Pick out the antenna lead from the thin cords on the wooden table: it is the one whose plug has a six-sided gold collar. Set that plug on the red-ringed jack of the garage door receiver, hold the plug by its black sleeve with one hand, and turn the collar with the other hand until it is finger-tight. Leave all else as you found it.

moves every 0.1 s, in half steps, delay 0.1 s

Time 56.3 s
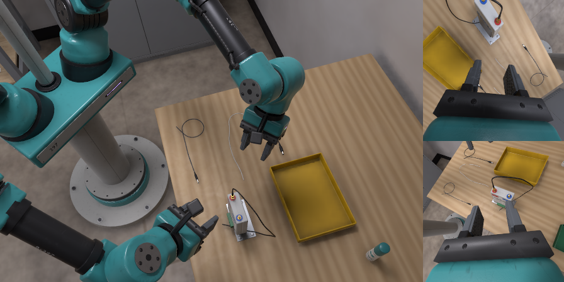C559 R486684311555557561575500434045 L516689351475589462416500555045

hold
hold
hold
hold
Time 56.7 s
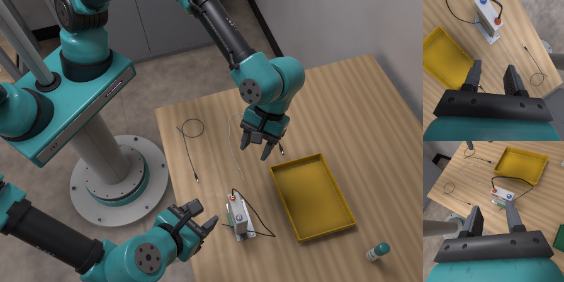C559 R486684311555557561575500434045 L516689351475589462416500555045

done
